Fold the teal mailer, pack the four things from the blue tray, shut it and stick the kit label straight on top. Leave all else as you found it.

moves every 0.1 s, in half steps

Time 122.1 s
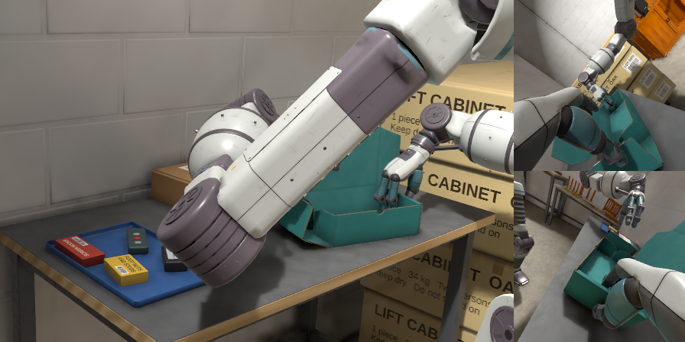C516 R596633651497600498412496452003t522546652i530570653m505570653e698581591 L533601609514588546418537455110t535502655i530370653m506372654e488583466

Lt484520496i500501501m500497501
Lt492508497
Lt493503499
hold
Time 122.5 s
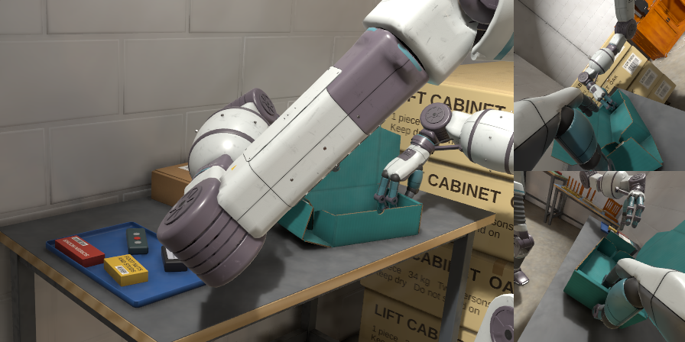C516 R596633651497600498412496452003t522546652i530570653m505570653e698581591 L533601609514588546418537455119t523514652i530370653m506369655e488583466

hold
hold
L489540524489508494500t500496501i500504501m500501500
L479578545481514488500m500504500
L483598543477514481500
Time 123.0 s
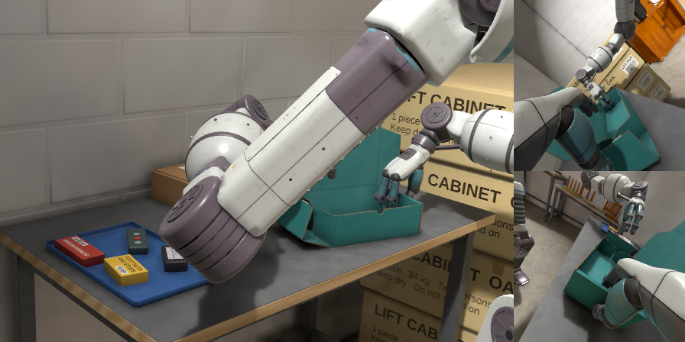C516 R597633651497600498412496452003t522546652i530570653m505570653e698581591 L531609613519590539418537457118t522511653i530373654m506371655e488584474

L495592527480508475500m500503500
L504580513485502475500
L508564509491500476500m500501500
L515536510498500477500
